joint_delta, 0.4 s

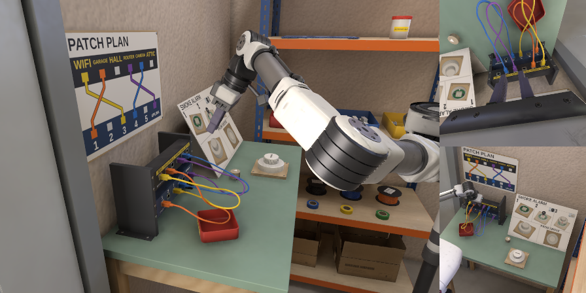R joints -60 102 64 110 -88 -95 -56, 753 30 1168, 44 3 -90, -7 100 0, 24. Torso joints 668. Camera 476 733 1407, 32 -87 -37, -94 -35 0

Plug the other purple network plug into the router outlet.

R491509481510480486493500
